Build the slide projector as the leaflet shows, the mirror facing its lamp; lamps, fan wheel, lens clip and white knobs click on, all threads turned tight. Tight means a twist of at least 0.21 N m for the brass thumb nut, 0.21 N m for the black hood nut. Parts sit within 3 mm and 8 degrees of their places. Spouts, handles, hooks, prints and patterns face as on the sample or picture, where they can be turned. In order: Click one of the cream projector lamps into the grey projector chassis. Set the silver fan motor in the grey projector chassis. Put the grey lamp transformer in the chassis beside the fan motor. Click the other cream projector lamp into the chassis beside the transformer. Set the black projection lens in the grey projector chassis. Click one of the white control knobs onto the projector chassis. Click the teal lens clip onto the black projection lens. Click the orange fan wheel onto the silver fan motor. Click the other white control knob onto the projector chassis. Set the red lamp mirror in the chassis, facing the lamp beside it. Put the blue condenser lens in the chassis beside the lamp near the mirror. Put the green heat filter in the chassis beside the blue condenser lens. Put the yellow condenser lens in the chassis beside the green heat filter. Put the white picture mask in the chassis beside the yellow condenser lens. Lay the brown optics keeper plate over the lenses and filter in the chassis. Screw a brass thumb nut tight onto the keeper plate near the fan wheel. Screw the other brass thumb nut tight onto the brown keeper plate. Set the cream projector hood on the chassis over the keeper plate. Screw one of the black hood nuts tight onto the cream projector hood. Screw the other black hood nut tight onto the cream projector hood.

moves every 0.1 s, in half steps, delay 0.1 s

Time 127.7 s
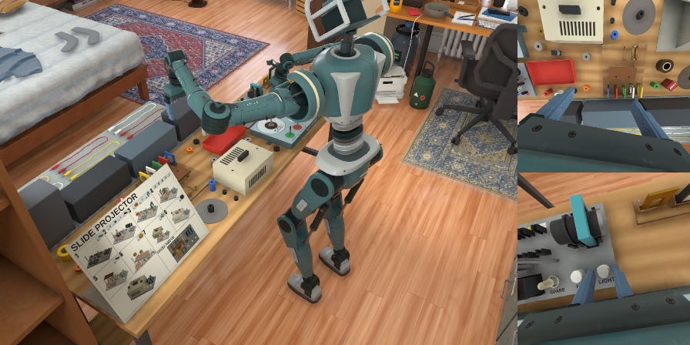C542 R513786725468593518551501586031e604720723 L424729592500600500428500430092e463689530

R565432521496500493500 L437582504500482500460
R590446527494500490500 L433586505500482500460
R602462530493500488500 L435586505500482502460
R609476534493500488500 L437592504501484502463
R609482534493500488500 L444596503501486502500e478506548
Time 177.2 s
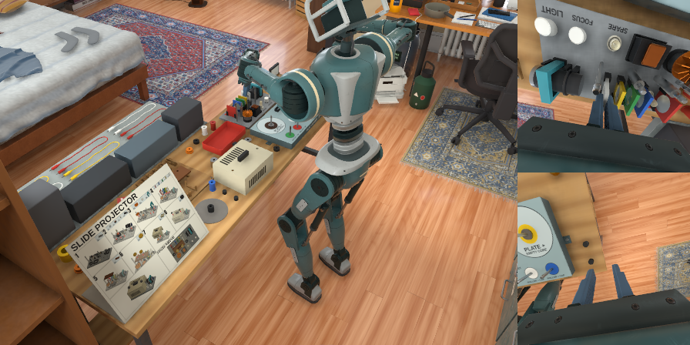C542 R597763753500600500552500585031e660700711 L480781713484598509450500414005e488705637

L500512500
L500512500
L500512500
L500510500
L500508500
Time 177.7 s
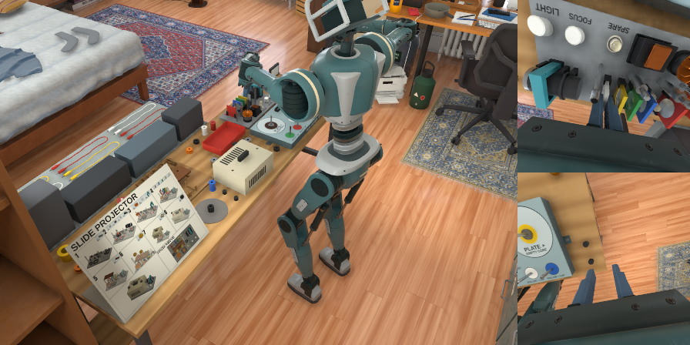C542 R597763753500600500552500585031e660700711 L480785713484598508450499414005e489708637

hold
hold
L500504500500500500510
hold
hold
hold
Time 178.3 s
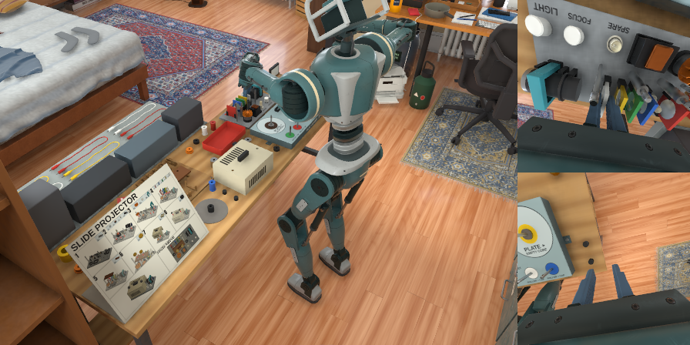C542 R597763753500600500552500585031e660700711 L479785713484598508449499414015e489708637

L500496500
L500476500
L498450500
L494428490498498500500e476446490
L485420478499492498540
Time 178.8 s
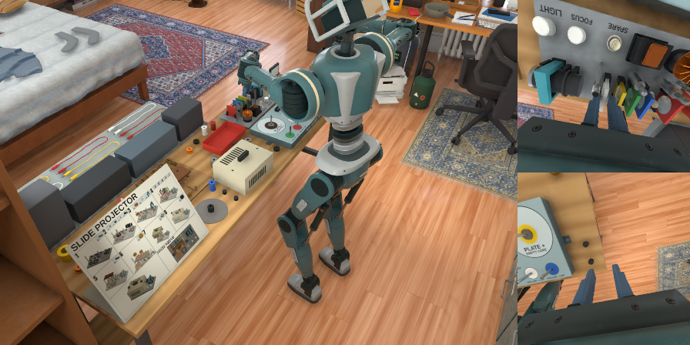C542 R597763753500600500552500585031e660700711 L479778713484598509450500414015e486701636

L465444455499484498540
L445478428499474498540
L434502411497470495540
L433508408499468496540e432478429
L439510410499468496533
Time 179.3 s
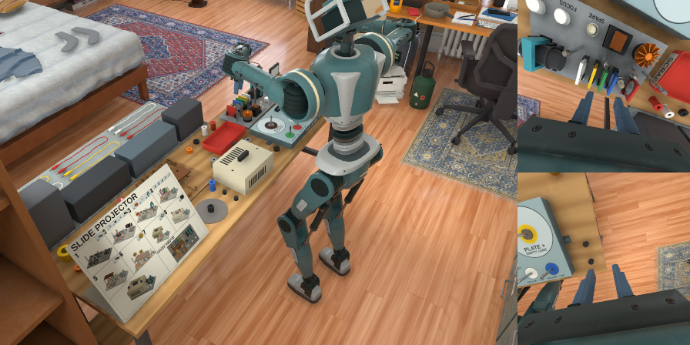C542 R597763753500600500552500586031e660700711 L467769696486599505468500405046e468692620

L439512408499468496500
L441514408497468495500
L442514406497468495500e460490425
L444512407499468498500
L446512407499470498500
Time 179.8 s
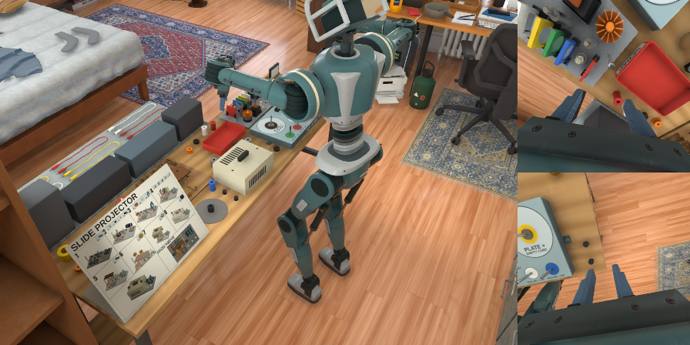C542 R597763753499600500552500585031e660700711 L452772671489599500497500400074e456690600

L446514403499470496500
L446514403501468496500
L448514404501468496500e483500414
L451512402499468496500e489496422
L453512403499470496500
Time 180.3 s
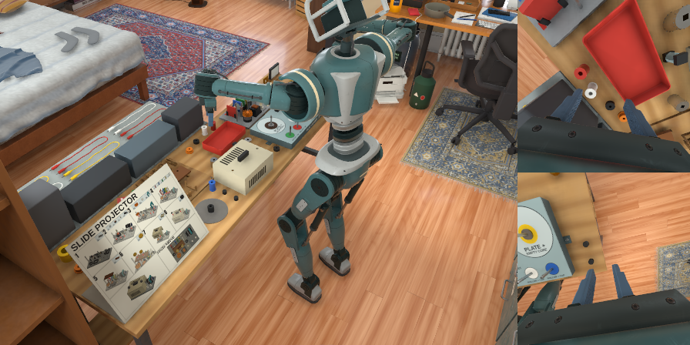C542 R597763753499600500552500585031e660700711 L438776645492600498526500403074e451690577

L455514401501470496500
L457514402501468496500e502522410
L458514400500468498500e509522410
L460512400500468498500
L460512400503468497500
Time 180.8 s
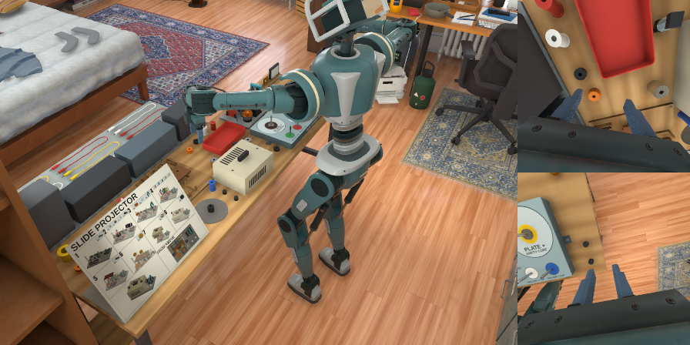C542 R597763753500600500552500586031e660700711 L427779618496600497553500415074e453695553

L460514398503468497500
L462516399500470498500
L464516399500470498500
L467516402502470499500
L476520418502476499500
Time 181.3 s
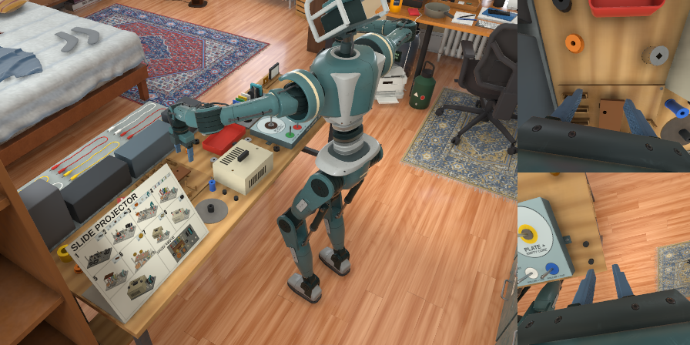C542 R597763753499600500552500585031e660700711 L417783591500600499575499434074e459698535

L483524443500482498500
L490518471
L496506491500498500500
hold
hold
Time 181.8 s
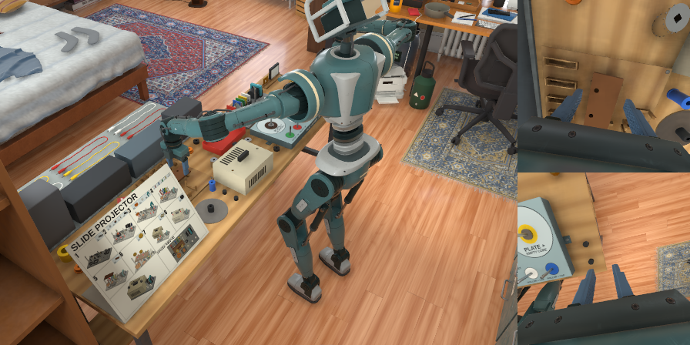C542 R597763753500600500552500585031e660700711 L414787580501600500582499442074e461699532

L500512500
L502526500
L502530500
L500524502
L500516500
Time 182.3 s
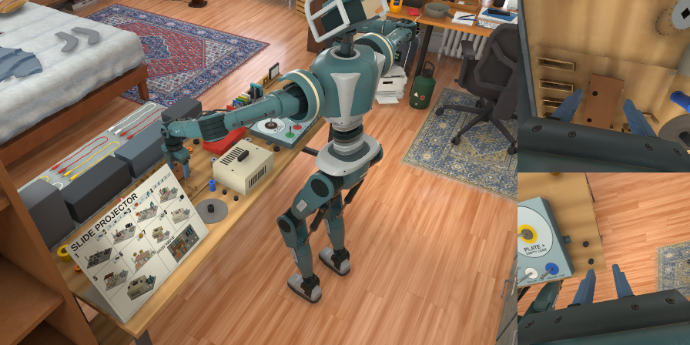C542 R597763753500600500552500585031e660700711 L414792580501600500582499442074e460700534

hold
hold
L500498500500498500460
L500498500500498500460
L500500502500500500460
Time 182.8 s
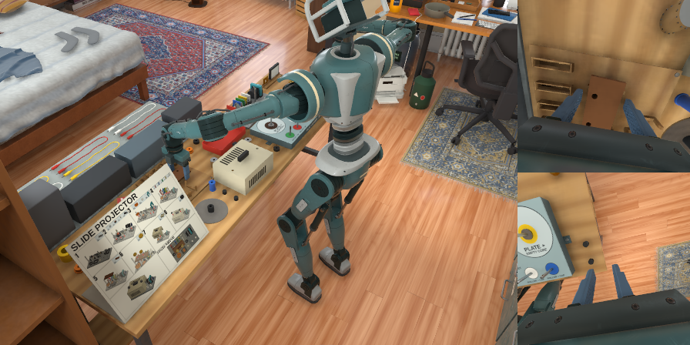C542 R597763753500600500552500586031e660700711 L414793580501600500582499443065e460700534

L500500500500500500460
L500500500500500500490
L500500500500500500490
L500500500500500500490
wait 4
L501476502500504500500
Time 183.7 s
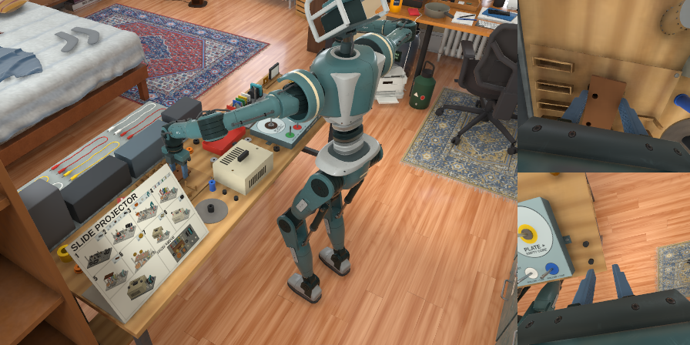C542 R597763753500600500552500585031e660700711 L414793580501600500582499443055e460700534

L504452509500508500500
L513448524500518500500
L522462538500530500500
L525472545500538500500
L525478545500538500500
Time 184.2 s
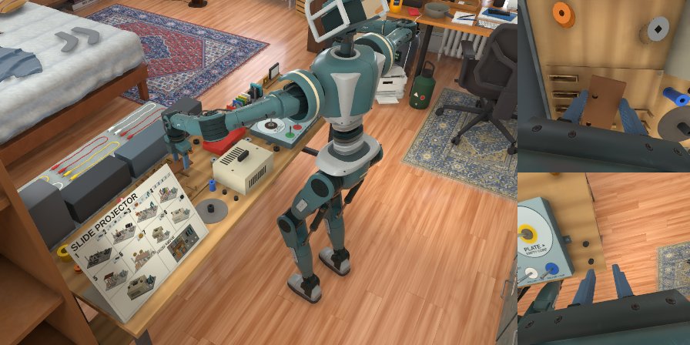C542 R597763753500600500552500585031e660700711 L418783588500600500569500427055e461699533

L525482545500536500500
L526484545500536500500
L526486547500538500500
L526488547500538500500
L526490545500536500500e490492526
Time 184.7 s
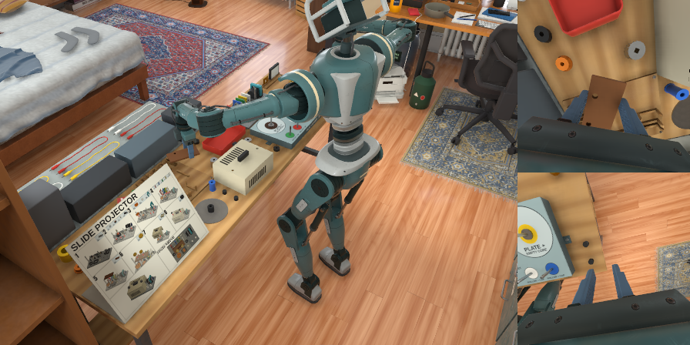C542 R597763753500600500552500585031e660700711 L425778600500600499540500408055e458698538

L525490543500536500500e489488528
L525488545500536500500
L526488545500538500500
L526490545500538500500
L525490545500536498500
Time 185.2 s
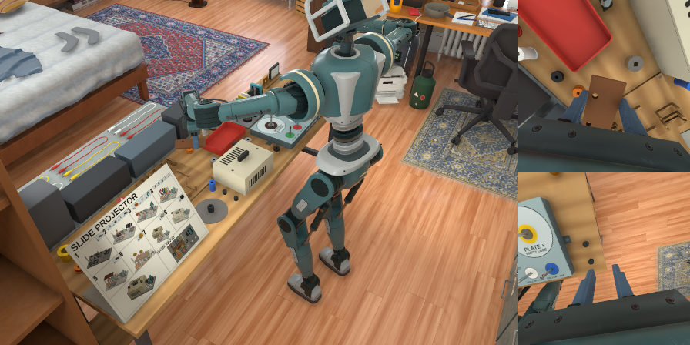C542 R597763753500600500552500585031e660700711 L432776612500600499506499400055e455696546

L525490545500536498500
L525490545500538500500
L526490545500538500500
L525490545502536500500
L525490545502536500500e493490537
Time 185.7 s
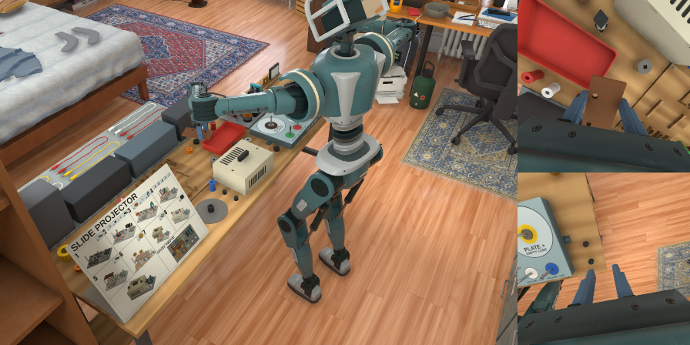C542 R597763753500600500552500586031e660700711 L438773624500600500472500404055e452695555

L526490545500536500500
L526490545500536500500
L525490545500536500500
L525490545500538500500
L525490545500538500500
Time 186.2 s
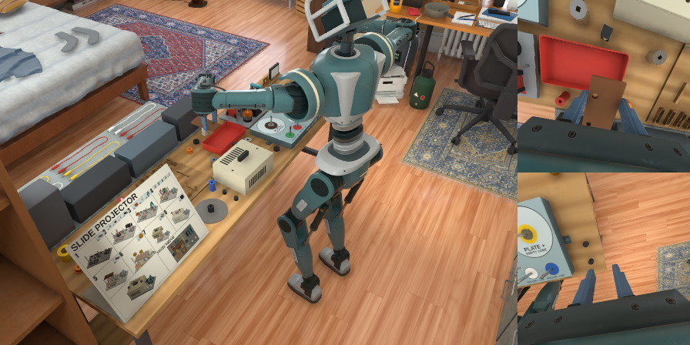C542 R597763753500600500552500585031e660700711 L445770637500600499441499419055e451693566

L525490545500536500500
L525490545502536500500
L525490545502536500500e502492544
L526490545500536500500e504490546
L526490545500536500500e505494548
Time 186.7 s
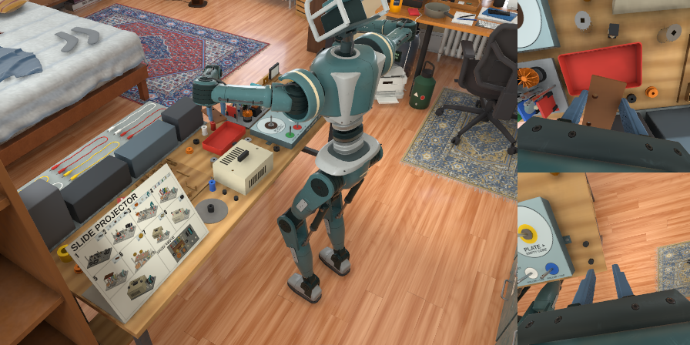C542 R597763753500600500552500586031e659700711 L451768649500600500417500444055e451692577

L525490545500538500500
L523490544502538500500
L525490545500536500500
L526490545500536500500
L526490545500536500500
